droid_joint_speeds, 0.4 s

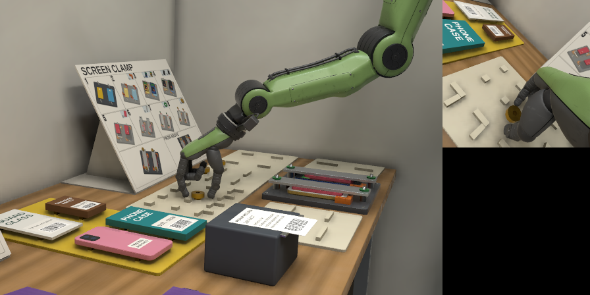R joints 8 11 66 -38 18, 516 -275 21, 0 0 -100, 96 -28 0, 22, tips 15 21 124, 15 73 125, 6 43 74, -10 40 66. Torso joints 903. Base. Camera 726 816 345, -22 -95 -20, -97 22 4

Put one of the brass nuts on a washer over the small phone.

[0.00, 0.00, 0.00, 0.00, 0.00, 0.83, 0.000, 0.010, 0.000, 0.000, -0.010, 0.000, 0.000, 0.000, 0.000, 0.000, 0.000, 0.000, 0.000, 0.000, 0.000, 0.000]
